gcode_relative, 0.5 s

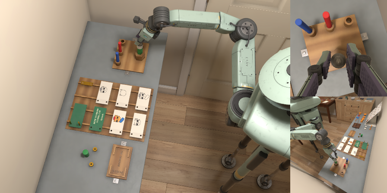R 790 -150 156, 41 2 -91, 5 -100 0, 26. Base. Camera 313 731 1579, 20 -40 -90, -88 -47 2

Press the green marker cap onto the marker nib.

G91 G1 X-1.9 Y28.6 Z35.1 A0.0 B-0.1 C3.1 S37.8
